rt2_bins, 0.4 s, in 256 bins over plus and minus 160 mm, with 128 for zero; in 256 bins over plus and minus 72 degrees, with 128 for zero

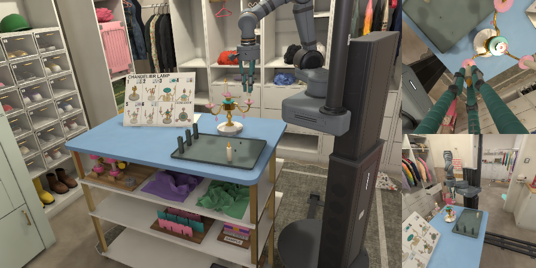R 357 126 223, 1 1 -100, 87 49 1, 18. Base. Camera -483 1107 599, 71 -57 -41, -65 -75 -9

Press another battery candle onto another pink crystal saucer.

0 128 128 126 128 128 128 254 128 128 128
